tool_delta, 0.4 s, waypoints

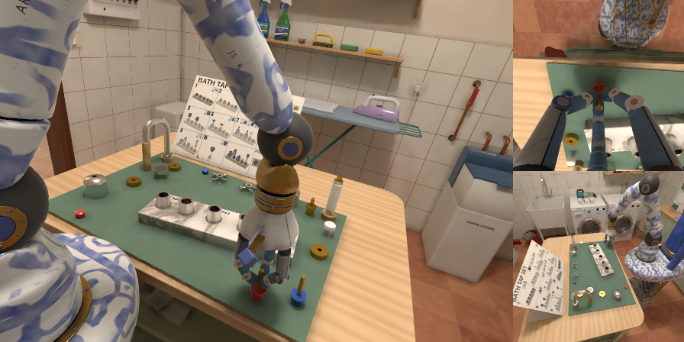R 57 374 357, 1 100 -1, -62 1 79, 4, tips 0 -9 146, 9 5 146, -9 5 146. Base. Camera 440, 6 44 90, 99 -13 0

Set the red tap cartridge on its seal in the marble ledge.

R451533441500500481496t500509495i487493492m512494493
